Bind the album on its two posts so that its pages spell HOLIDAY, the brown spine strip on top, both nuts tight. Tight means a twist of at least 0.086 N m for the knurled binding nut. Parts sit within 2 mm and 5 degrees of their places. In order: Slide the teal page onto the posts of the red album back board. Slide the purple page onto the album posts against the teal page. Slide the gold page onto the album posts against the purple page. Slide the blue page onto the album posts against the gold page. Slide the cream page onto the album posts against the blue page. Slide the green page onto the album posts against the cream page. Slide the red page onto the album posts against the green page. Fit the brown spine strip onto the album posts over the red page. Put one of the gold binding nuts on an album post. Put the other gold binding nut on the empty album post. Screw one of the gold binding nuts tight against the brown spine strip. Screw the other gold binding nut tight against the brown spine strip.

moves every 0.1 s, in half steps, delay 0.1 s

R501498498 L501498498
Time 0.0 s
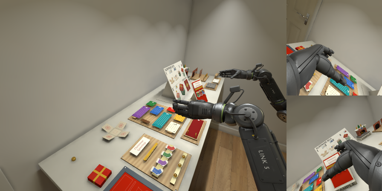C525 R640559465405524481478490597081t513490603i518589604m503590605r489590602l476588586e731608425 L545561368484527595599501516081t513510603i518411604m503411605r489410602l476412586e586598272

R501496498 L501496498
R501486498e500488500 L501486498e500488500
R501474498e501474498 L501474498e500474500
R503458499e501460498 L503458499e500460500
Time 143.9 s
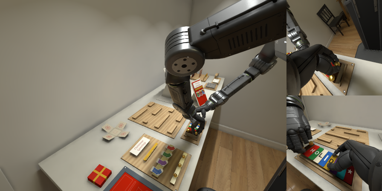C525 R581616411472576442409498541014t513520605i513558605m505536563r492534555l482533549e670535439 L571612384503600501409503458012t513475604i520451605m506451605r492467550l482467545e526511337

L502498499502360499500t500504500i500497500m500497500e494530444
L502498499500358500500t500502500e515578404
Rt489495499 L498502494498362501500t500499500i500505500m500504500r500499506l500500505e541608384
L495502489497370502500i500505500m500504500
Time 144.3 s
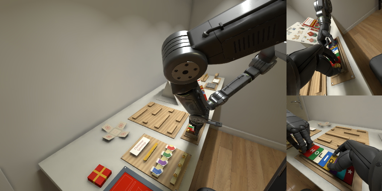C525 R581616411472576442409498541015t514520605i513558605m505536563r492534555l482533549e670535440 L571611386502600505473505404020t512480604i520448605m506448605r492467550l482467545e524515327

L495502489497400502500t500498500i500505500m500504500
Rt489495500 L500502493498442501500i500506500m500504500
Lt500497500i499502500m499501500
L501502497t501492499i498504498m499503498r500500499l500499499
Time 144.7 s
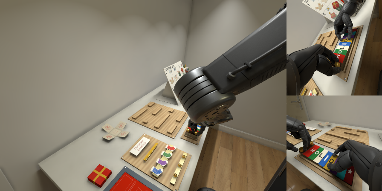C525 R581616411472576442409497541015t513520604i513558605m505536563r492534555l482533549e670535439 L570611384499600503537503407014t513478604i521452606m506451606r492466555l482468550e533530314

Lt501487497i498506497m499505497r500500497l501500498
Lt501487496i498507497m500507497
L501500497499508503500t501487496i498509497m500508497l501500498
L501500497498524501500i498510496r500500498l501500498
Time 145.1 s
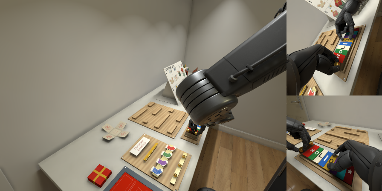C525 R581616411472576442409498541015t514520604i513558605m505536563r492534555l482533549e670535440 L570612384499600503539503408008t513473604i520453606m505452605r492466553l482467548e534531314

L501500497500550500500r500500498e470466513
L501500497500582500500t500488496r500500498l500500498
L501500497500608500500i498509497r500500498l500500498e448424549
L501500497500626500500
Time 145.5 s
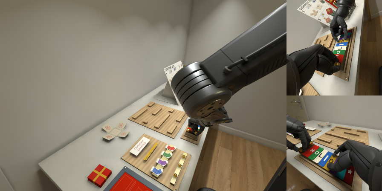C525 R581616411472576442409498541015t514520605i513558605m505536563r492534555l482533549e670535440 L571612385499600504513504401008t514474604i520454605m506453605r492466551l483467546e529526316

L499500496500634500500t500487496i498508497m499506497r500500498l500499498
L498500497499636498500
L498498497497632499500
L497498499498626501500r499499499l500499499e525472589
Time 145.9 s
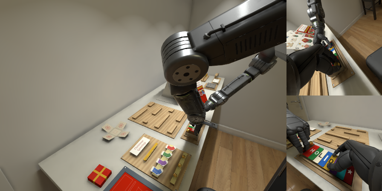C525 R581616411472576442409498541015t514520605i513558605m505536563r492534555l482533549e670535440 L571612384502600504438504422007t513474604i520454605m505454605r492466549l482466544e524512330

L496498498498608501500e527498556
L496498498498582501500
L496500498498540501500t499493498i499504499m500502499e512514507
L497500499498496501500t500501500i500501500m500501500r501501500e496514479
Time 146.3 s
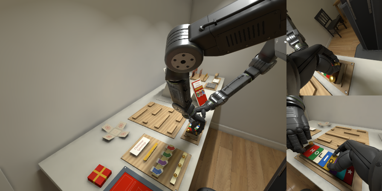C525 R581616411472576442409498541015t514520605i513558605m505536563r492534555l482533549e670535440 L571612384504600501402504478007t514473604i520453606m505453605r491465548l482465543e528509342

L498500497498450501500t500502500i500500499m500500499e480516444
Rt489496499 L499500498500408500500t500503500i500500499m500499499
L502498499502380499500t500503500i499499499m500499499
L502498499502364499500t500503500i499498500m500498500e486488483
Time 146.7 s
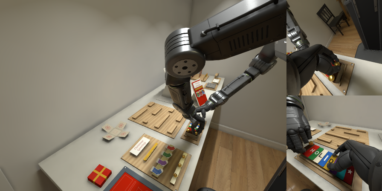C525 R581616411472576442409498541015t514520604i513558605m505536563r492534555l482533549e670535440 L571612384503600501409503458011t514475604i520452606m505452605r492466548l482465543e525512336

L500498500502360499500t500503500i499496500m500497500e496518464
L498500497500358500500t500502500i500497500e513570415
L498502494498362501500t499498500i501505500m501503501r499500508l500502507e539610378
Rt493498501i500499500 L497504488497370502500t499498500i501505500m501503501
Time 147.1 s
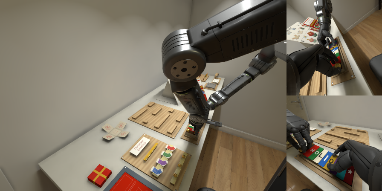C525 R581616411472576442409498541015t514520604i513558605m505536563r492534555l482533549e670535440 L571611386502600505473505404019t513480604i519448605m505449604r492466548l482465543e524514328

Rt498505500i501494499m500500499r500500499 L496504486497400502500i500506500m500504500
Rt500511498i502488497m500500497r500500498l501500498 L499502491497442502500i500506500m500506500
Rt498499500i499502500m499500500r500500501l501500501 Lt500496500i499503499m500502499
Ri499506501m500500501r500500501 L501502497t501491498i498505497m500504497r500500498l500500499
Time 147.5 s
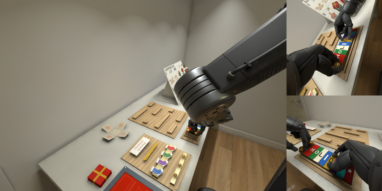C525 R582616411472577442409498541009t516523604i514553604m505536562r492534554l482533549e670535439 L570612384499600503537503407014t512479604i521452607m505452606r492466556l482467550e533530315

Rt494493501i498509502 L501502494500508500500t501486497i498506496m499506496l501500498
Rt494494501i499509502 L501502494500524500500t501486496i498507496m499507497r500500497
Rt493494501i498509502 L501500494500550500500t501488496i498508496l501499498
Rt493493501i498509502 L501500497500580500500t500490497r500500498l501500498e457446521
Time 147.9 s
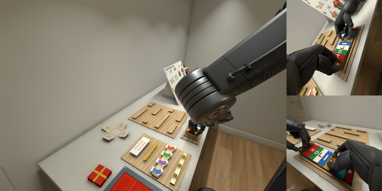C525 R581616411472577442409497541010t516523604i513554604m505537562r492534555l483533550e670536439 L570612384499600503534503406008t513473604i520453606m505453605r492466554l482467548e533530314

Rt492493501i498508501 L501500497500608500500m500506497r500500498l500500498
Rt492492501i498508501 L501500497500626500500r500500498l500500498e454414576
L501498497500634500500r500500498l500500498
L498498497500636500500
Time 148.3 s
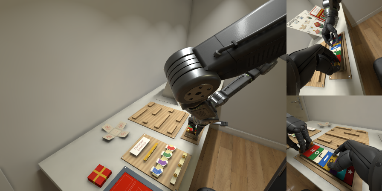C525 R581616411471577442409497541013t515522604i513559605m505537562r492534555l483533550e670536439 L571612385501600504476504403007t513474604i520454605m505454605r492467551l482467546e525519321

Rt492492500 L498498497497634499500r500500498l500499498
Rt491492500i499504500 L499498498497628499500e523474583
Rt491491500 L496498498498608501500e526500554
L495498496498580501500t499488496i498507498m500504498r500499499l500499499e521514529
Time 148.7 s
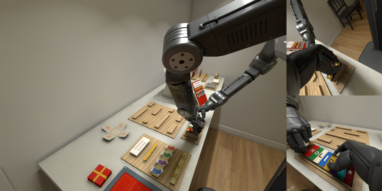C525 R581616411471576442409497541014t514522604i512560606m505537562r492534555l483533550e670536439 L571612385504600503412504452007t514474604i520454605m505454604r492467549l482466544e526509339

Rt490491500i499503500 L496498498498540501500t499494498i499504499m500502499e511514505
L498498497498498501500t500501500i500501499m500501499r500500501l500500501e497514481
Ri499502501 L499500498498450501500t500502500i500500499m500500499r500501501l500501501e482510452
Rt489490501 L499500498500408500500t500503500i500500499m500500499
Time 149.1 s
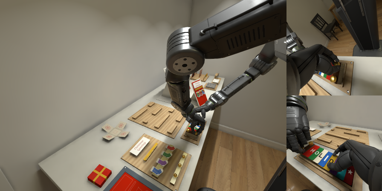C525 R581616411471576442409497541014t514521604i512560605m505537562r492534555l483533550e670536439 L571612384504600500402504482009t513474604i520452606m505452605r492466548l482465543e528511340

Ri499501501 L502498499502378499500t500503500i499499499m500500499
Rt489491500i499501500 L502496499502364499500t500504501i499498500m500499500e484486479
L500498500502360499500t500503500i500497500m500497500e495520460
Ri500500499 L498500497500358500500i500498500e514572412
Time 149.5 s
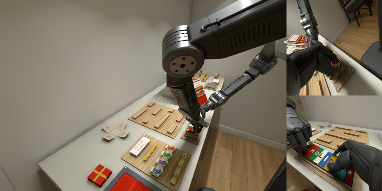C525 R581615411472576442409497541016t514520605i512561606m505536562r492534555l483533550e670536439 L571612385503600503434504425014t513478604i520451605m505451604r492467549l482466544e524510334

Rt489491500 L497502492497362502500t500498500i500504500m500504500r500499506l501501506e535604390
Rt488491500i500499500 L498504487497370502500t500498500i500504500m500504500e554606412
L498504487497398502500i500504500
Ri500498500 L500502493499442503500i500504500m500504500
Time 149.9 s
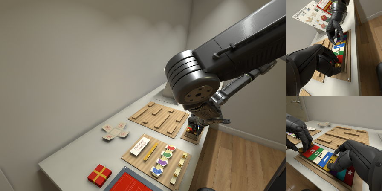C525 R581616411472577442409497541016t514520605i512560605m505536562r492534555l483533550e670536439 L570612385500600504514504401014t513479604i520452605m505452605r492466554l482468548e529524319

Rt487491500 Lt500496500i499502500m500501500
Lt500491498i499504498m500503498r500500499l500499499
Lt501486496i498506497m500505496r500500497l500500498
Rt486491499 Lt501487496m500506497
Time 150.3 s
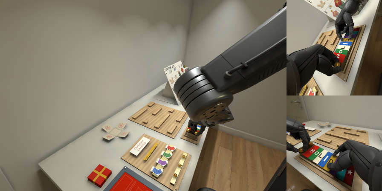C525 R581616411472576442409497541015t514520605i512559605m505536562r492534555l483533550e670536440 L570612385499600504539504408010t513476604i520453606m505453605r492466555l482467550e533530316

L502500496500508500500t501488497i498508497m500507497l501500498
L501498497500522500500r500500498l501500498
L501498497500548500500r500500498
Rt485491498 L501500497499580498500r500500498l500500498
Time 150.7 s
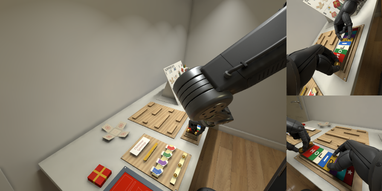C525 R581616411472576442409497541015t514520605i512559605m505536562r492534555l483533550e670536440 L570612384499600504534504406008t513473604i520452605m506453605r492466552l483467547e532529316

L502500499500608500500r500500498l500500498
L503498498500626500500
L501498497500632500500r500500498l500499498
L501498497498634501500
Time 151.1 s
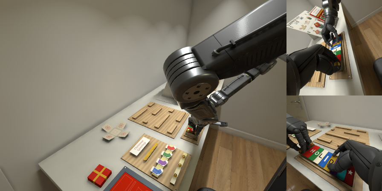C525 R581616411472576442409497541016t513519604i512559605m505536562r492534555l483533550e670536439 L571612384501600504475504403008t513473604i520453605m506453605r492466550l483467545e525519321

L499498498498632501500
Rt485492499 L499498498498626501500r499499499l500499499e525474584
L498498497498606501500e527500552
L496498498498580501500
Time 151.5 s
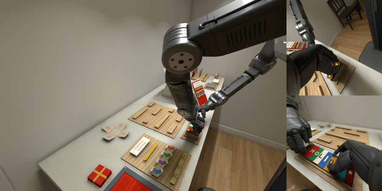C525 R581616411472576442409497541016t513519604i512559605m505536562r492534555l483533550e670536439 L571612385503600503412504453008t514474604i520453605m506454605r492466548l482466543e525509339

L496498498498540501500t500494499i499504499m500503499e512514507
L498500497498496501500t500501500i500501500m500501500r501501500e496516476
Rt484493500 L498500497498448501500t500502500i500500499m500500499e480516444
Rt485493500 L498500497500406500500t500503500i500499499m500500499
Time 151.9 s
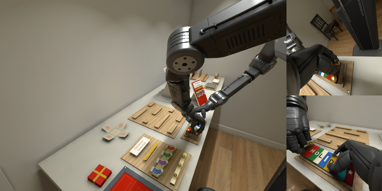C525 R581616411472576442409497541016t513519604i512559605m505536562r492534555l483533550e670536439 L571612384504600501402504482009t514473604i520451606m506452606r492465548l482465543e528511341

L502498499502378499500t500503500i499499499m500499499
L501498502502362499500t500503500i499498500m500499499
L501498502502358499500i500497500m500498499e497516466
L500498500503356501500t500500501i500496500m500496500r500500501l500500501e512570413
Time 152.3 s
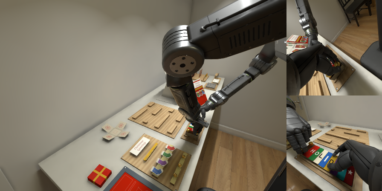C525 R581615411472576442409497541015t513520605i512559605m505536562r492534555l483533550e670535440 L571612385503600503434504425014t514477604i520450605m506450605r492466548l482465543e524510335

Rt486493499 L500500493498362501500t499498500i500504500m499503501r499500508l500502507e537614375
Rt486493499 L497502488497368502500t500497500i500504500m499503501
L494504487497398502500m500504500
L497502492498440501500i500505500m500505500
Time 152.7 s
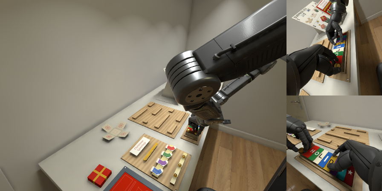C525 R581615411472576442409498541015t513520605i512559605m505536562r492534555l483533550e670535440 L571612385500600504514504401015t513478605i520450605m505451605r492467554l482467548e529525318

Rt487492499 Lt500498500i500502500m500501500
Rt487492499 Lt500494499i499502499m500502499
Rt487492499 L501500497500506500500t501489497i499504498m500504497r500500498l500499498
L501500497500522500500t501485495i498506497m500506496l501500498
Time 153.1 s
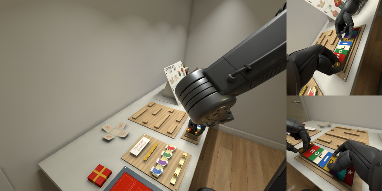C525 R581616411472576442409498541015t513520605i512559605m505536562r492534555l483533550e670536440 L570612384499600503539503408011t513476605i520452605m505452606r491466555l482467550e533531315

L501500497500550500500m499506497r500500497l501500498
L502498499500580500500i498508497m499507497l501500498e458446523
Rt487492499 L500498500500606500500r500500498
Rt488492499 L500498500500624500500r500500498l500500498e456414575
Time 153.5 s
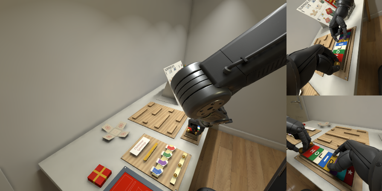C525 R581616411472576442409497541015t513520604i512559605m505536562r492534555l483533550e670536440 L571612384500600503513503401008t513472604i520451605m505453605r492466553l482467547e529526316

L499498498500634500500r500500498l500500498
Rt488493500 L499498498500636500500
L499496498500632500500r500500498l500499498e510448599
L499496498500624500500e521476579
